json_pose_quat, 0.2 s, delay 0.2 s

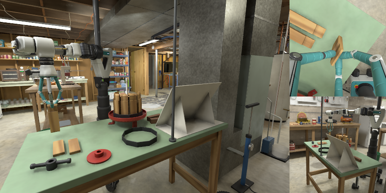R 293 -652 174, 0 0 -100, -87 50 0, 3, tips 0 -11 198, 4 5 197, -4 5 197. Base. Camera 1053 -1045 342, -47 86 -18, 88 48 -1
{"arm": {"position": [0.293, -0.652, 0.174], "rotation": [0.000, 0.500, -0.866, 0.001], "gripper": 0.003, "thumb": [0.000, -0.011, 0.198], "index": [0.004, 0.005, 0.197], "middle": [-0.004, 0.005, 0.197]}, "base": [0.000, 0.000, 0.000]}

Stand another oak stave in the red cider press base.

{"arm": {"position": [0.297, -0.640, 0.178], "rotation": [0.001, 0.543, -0.840, 0.005], "gripper": 0.015, "thumb": [0.000, 0.009, 0.190], "index": [-0.015, -0.008, 0.188], "middle": [0.015, -0.009, 0.187]}}
